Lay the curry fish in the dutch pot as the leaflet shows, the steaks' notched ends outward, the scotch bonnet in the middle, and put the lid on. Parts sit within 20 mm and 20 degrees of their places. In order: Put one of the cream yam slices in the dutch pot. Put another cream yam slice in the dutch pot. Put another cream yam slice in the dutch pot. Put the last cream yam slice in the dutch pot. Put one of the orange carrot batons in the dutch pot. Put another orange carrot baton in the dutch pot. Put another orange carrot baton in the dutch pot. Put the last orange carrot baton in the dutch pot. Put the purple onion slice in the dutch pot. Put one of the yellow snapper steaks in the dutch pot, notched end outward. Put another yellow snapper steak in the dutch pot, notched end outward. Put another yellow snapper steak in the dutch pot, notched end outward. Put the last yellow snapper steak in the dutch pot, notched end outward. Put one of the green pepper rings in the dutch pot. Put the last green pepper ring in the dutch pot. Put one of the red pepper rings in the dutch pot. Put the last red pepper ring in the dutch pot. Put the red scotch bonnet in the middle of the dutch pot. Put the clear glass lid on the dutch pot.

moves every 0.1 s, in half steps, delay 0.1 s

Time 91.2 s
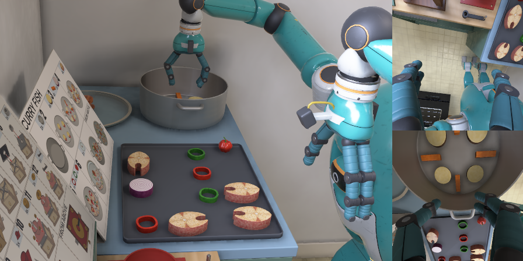C527 R502623577499600500599501515065t500458646i512540647m488540647e567583611 L561598405500600500472500596126t500575645i512426647m488426647e613566359

R485448437501512498500
R479496409500522500500
R475522392502532501500e427518455
R473528385502542501500e426514446
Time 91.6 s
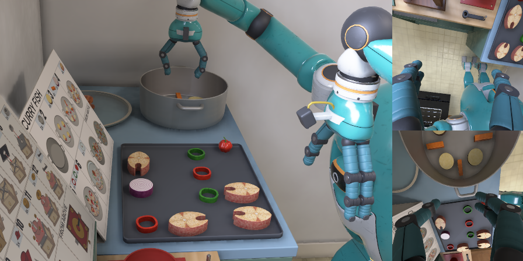C527 R499614562500600500600500503066t500458646i512541647m488541647e553587605 L561598405500600500472500596126t500575645i512426647m488426647e613566359

R474530383500550500500e432508442
R476530382499554502500e440498439
R477528386501556503500e444496434
R475530386499558502500e443498425
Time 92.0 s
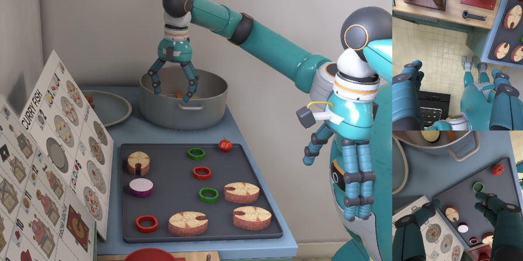C527 R493621536500600501594500466066t500458646i512541647m488541647e538589592 L561598405500600500472500596126t500575645i512426647m488426647e613566359

R475530386499556502500
R476532384499554504500
R477534386499550504500
R476538388499546502500
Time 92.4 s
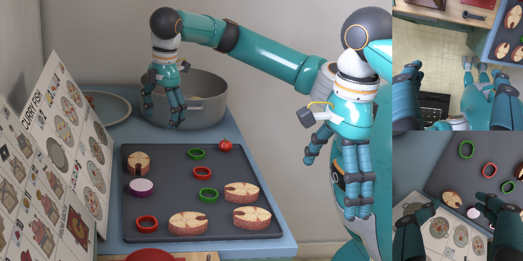C527 R488627511500600500572500431066t500458646i512541647m488541647e526590574 L561598405500600500472500596126t500575645i512426647m488426647e613566359

R477544391499536502500
R479552398499524502500e474520411
R484554423499512502500e484518434
R489550451
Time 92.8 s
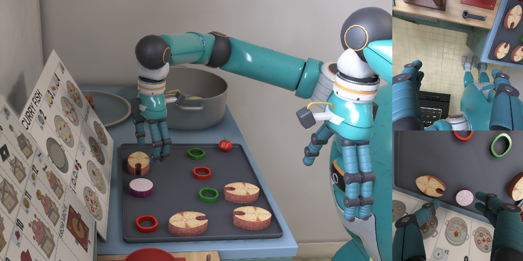C527 R484638488501600500554500416066t500458646i512541647m488541647e519594553 L561598405500600500472500596126t500575645i512426647m488426647e613566359

R493536478
R500528496
R501510498
R500502500
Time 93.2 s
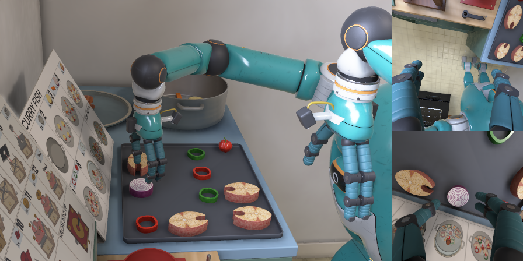C527 R483645483500600500553500415066t500458646i512541647m488541647e518598548 L561598405500600500472500596126t500575645i512426647m488426647e613566359

R500500500
hold
R500502500500502500500
R497510497500510500500
R493520495500516500500
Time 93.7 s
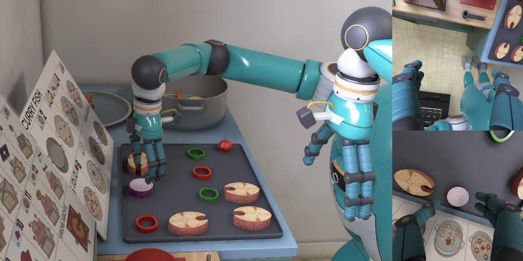C527 R483645483500600500553500415066t500458646i512541647m488541647e518598548 L561598405500600500472500596126t500575645i512426647m488426647e613566359

R493530495500516500500
R495536496499514502500
R496534499
R498528499
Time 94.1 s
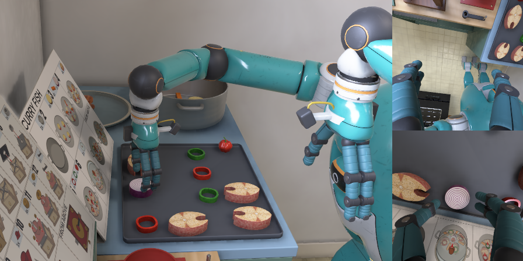C527 R481651482500600500543500410066t500458646i512541647m488541647e517601547 L561598405500600500472500596126t500575645i512426647m488426647e613566359

R500520500
R500514500
R500508500
hold
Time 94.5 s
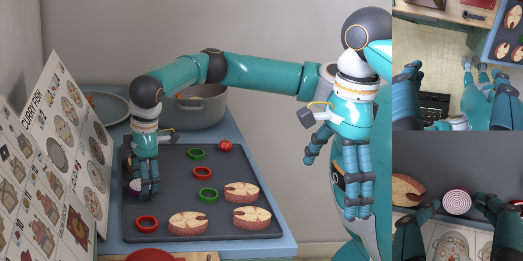C527 R481656482500600500542500409066t500458646i512541647m488541647e517604547 L561598405500600500472500596126t500575645i512426647m488426647e613566359

hold
hold
Rt500508500i500492500m500492500
Rt500501500i500499500m500499500
Rt500505500i500496500m500496500
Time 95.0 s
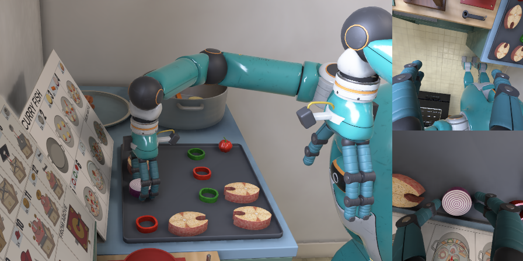C527 R481656482500600500542500409060t500461646i512538647m488538647e517604547 L561598405500600500472500596126t500575645i512426647m488426647e613566359

Rt500505500i500495500m500495500
Rm500495500
Rt500505500i500495500m500495500
Rt500501500i500499500m500499500
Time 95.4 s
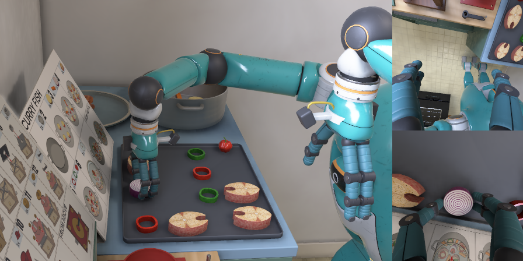C527 R481656482500600500542500409052t500465646i512534647m488534647e517604547 L561598405500600500472500596126t500575645i512426647m488426647e613566359

Rt500504499i500498499m500498499
Rt500505498i500497499m500497499
Ri500496499m500496499
Rt500505499
Rm500496500
hold
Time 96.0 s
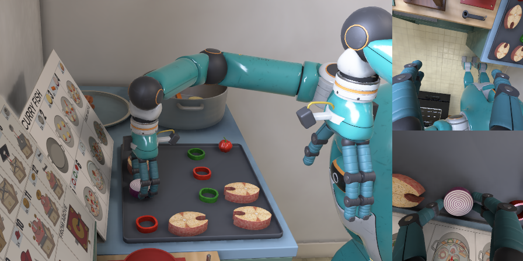C527 R481656482500600500542500409050t500467645i512534646m488534646e517604547 L561598405500600500472500596126t500575645i512426647m488426647e613566359

hold
R499478502
R501454509
R506436541e507464537
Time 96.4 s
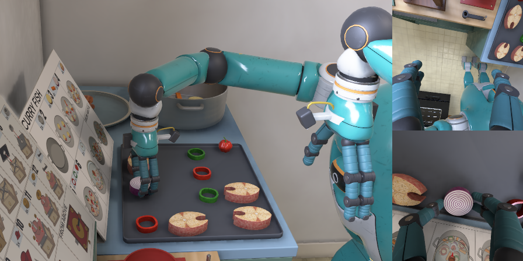C527 R481653483500600500542500409050t500467645i512534646m488534647e517603547 L561598405500600500472500596126t500575645i512426647m488426647e613566359

R512434575501502498500e514462565
R516444600e522472588
R518456610e531478597
R519468614e538482598
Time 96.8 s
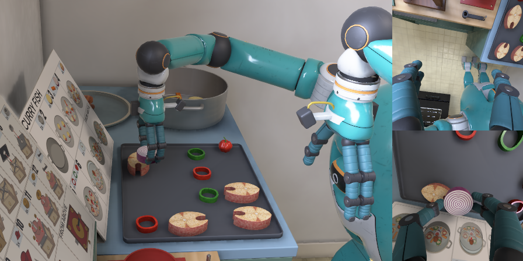C527 R484640500499600500541500409050t500467645i512534646m488534647e520596560 L561598405500600500472500596126t500575645i512426647m488426647e613566359

R519470614
R520478617
R518478616501502498500
R519478619
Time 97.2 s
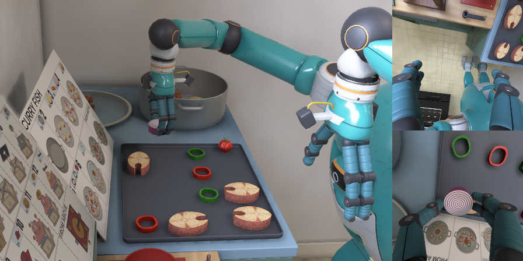C527 R488634525499600500541500409050t500467645i512533646m488534647e529593581 L561598405500600500472500596126t500575645i512426647m488426647e613566359

R520478617
R520478617
R521480615501500498500
R520480617501502498500
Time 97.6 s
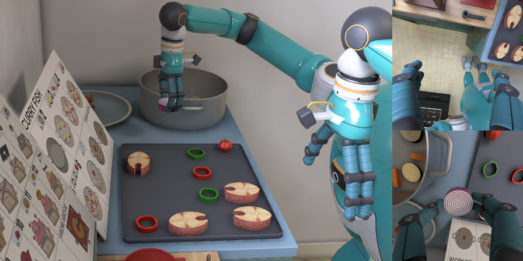C527 R491630547499600500541500409050t500467645i512533646m488534647e543590597 L561598405500600500472500596126t500575645i512426647m488426647e613566359

R519482619
R519488619
R520498617
R519518614501502498500
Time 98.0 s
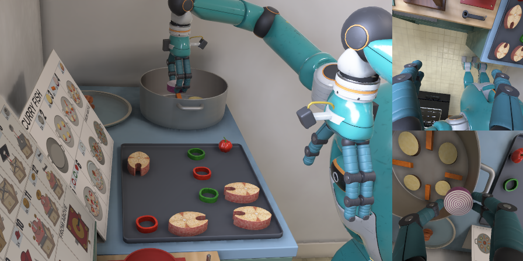C527 R496627576500600500540501408050t500467645i512533646m488534647e559586608 L561598405500600500472500596126t500575645i512426647m488426647e613566359

R519540608
R516566587e543496516
R513588567500500500500
R507588537
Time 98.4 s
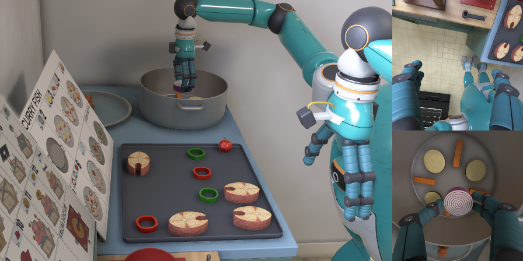C527 R499638598500600500539500408050t500467645i512533646m488534647e570583612 L561598405500600500472500596126t500575645i512426647m488426647e613566359

R504574519
R502556505
R502540501
R501526498
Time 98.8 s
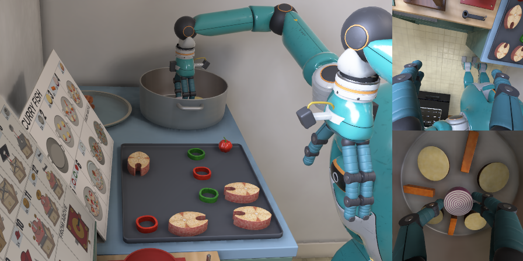C527 R500653601500600500539500408050t500467645i512533646m488534647e572584613 L561598405500600500472500596126t500575645i512426647m488426647e613566359

R500516500
hold
hold
hold
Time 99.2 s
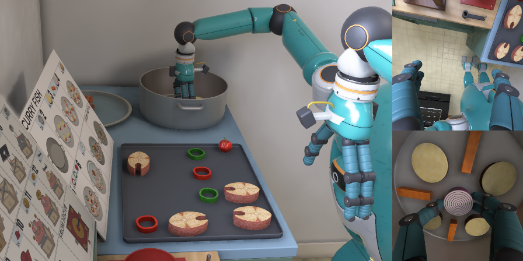C527 R500656601500600500539500408050t500467645i512534646m488534647e572584613 L561598405500600500472500596126t500575645i512426647m488426647e613566359

Rt500502500i500498500m500498500
R501498498t500499500i500499500m500499500
R501496498t500499500i500502500m500502500
R500492500t500497500i500503500m500503500
R500478500t500497500i500505500m500505500
R499456497t500495500i500505500m500505500
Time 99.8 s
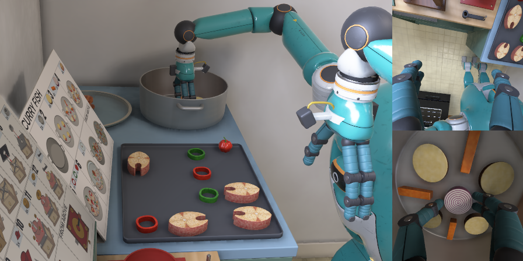C527 R500654601500600500539500408055t500464645i512536646m488536647e572584613 L561598405500600500472500596126t500575645i512426647m488426647e613566359

R499424485
R500400466t500497500
R502406439500502500500
R504424412
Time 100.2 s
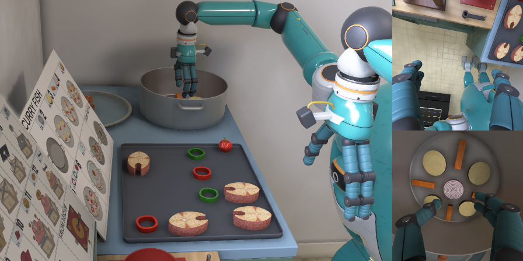C527 R500637596500600500539500408063t500460645i512539646m488540647e572583613 L561598405500600500472500596126t500575645i512426647m488426647e613566359

R504450393
R505470384500502500500
R505486380
R506496378
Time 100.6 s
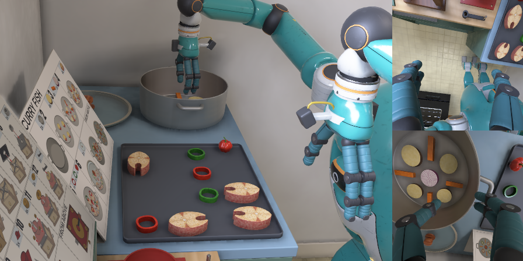C527 R502627573500600501538501407063t500459645i512540646m488540647e565584610 L561598405500600500472500596126t500575645i512426647m488426647e613566359

R506504378498502499500
R506506376e429510456
R506508378500502500500e429508450
R506508378499502502500
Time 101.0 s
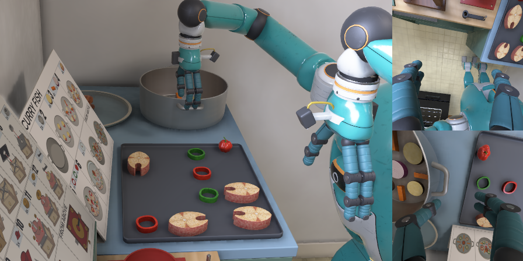C527 R503628546500600500537500407063t500459645i512540646m488540647e551587603 L561598405500600500472500596126t500575645i512426647m488426647e613566359

R507508381
R507506379500502500500
R506508378500502500500
R506508378497502501500e442504412
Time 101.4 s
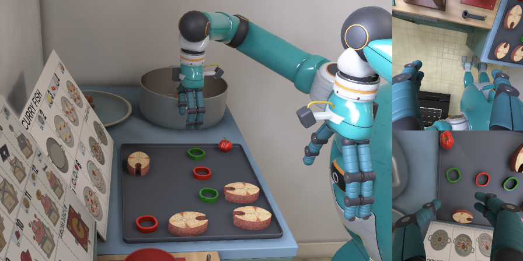C527 R505629520500600501535501406063t500459645i512540646m488540647e535590588 L561598405500600500472500596126t500575645i512426647m488426647e613566359

R507508379497502501500e450498406
R507508381499502502500e457496400
R507510381
R507508379499502502500
